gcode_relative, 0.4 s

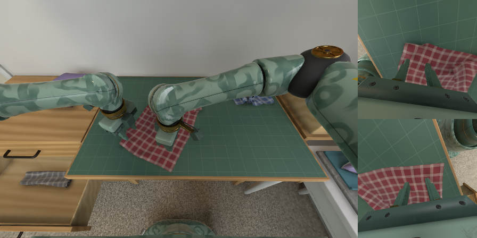R 407 25 859, 4 0 -100, -95 32 -4, 40. L 450 187 859, 4 -2 -100, 91 -41 4, 40. Base. Head 0 52. Camera 178 0 1280, 62 0 -78, 0 -100 0

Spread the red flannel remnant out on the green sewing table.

T1 G91 G1 X-48.2 Y29.7 Z-3.0 A0.4 B1.6 C-3.1 S40.0
T2 G91 G1 X-31.7 Y10.9 Z-6.4 A0.6 B2.0 C-1.5 S40.1
